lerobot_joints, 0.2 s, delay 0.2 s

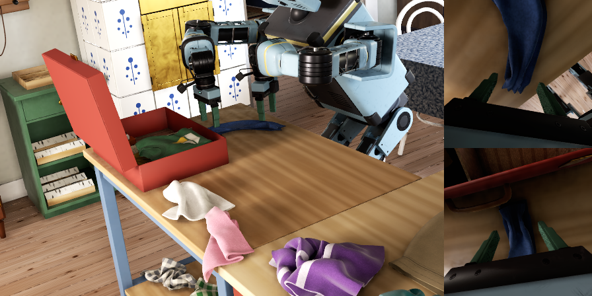R joints 135 13 -99 85 100 -84 70, 544 -23 50, 0 -1 -100, 0 -100 1, 78. L joints 133 29 -92 127 97 -87 40, 373 78 55, 0 1 -100, -85 -52 0, 78. Torso joints 278. Base. Camera 1476 1839 791, -43 -82 -38, -86 50 -11
{"right_j1.pos": 134.5, "right_j2.pos": 13.3, "right_j3.pos": -99.0, "right_j4.pos": 84.6, "right_j5.pos": 99.8, "right_j6.pos": -84.5, "right_j7.pos": 70.2, "right_grip.pos": 71, "left_j1.pos": 133.0, "left_j2.pos": 28.5, "left_j3.pos": -92.1, "left_j4.pos": 127.2, "left_j5.pos": 96.8, "left_j6.pos": -87.5, "left_j7.pos": 39.9, "left_grip.pos": 71, "t1.pos": 278.3, "forward.pos": 0.0, "left.pos": 0.0, "turn_left.pos": 0.0}

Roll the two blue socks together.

{"right_j1.pos": 137.4, "right_j2.pos": 13.0, "right_j3.pos": -98.5, "right_j4.pos": 87.9, "right_j5.pos": 101.5, "right_j6.pos": -85.4, "right_j7.pos": 71.2, "right_grip.pos": 68, "left_j1.pos": 136.4, "left_j2.pos": 35.0, "left_j3.pos": -88.4, "left_j4.pos": 129.7, "left_j5.pos": 101.5, "left_j6.pos": -89.0, "left_j7.pos": 35.6, "left_grip.pos": 70, "t1.pos": 279.9, "forward.pos": 0.2, "left.pos": 0.2, "turn_left.pos": 0.0}
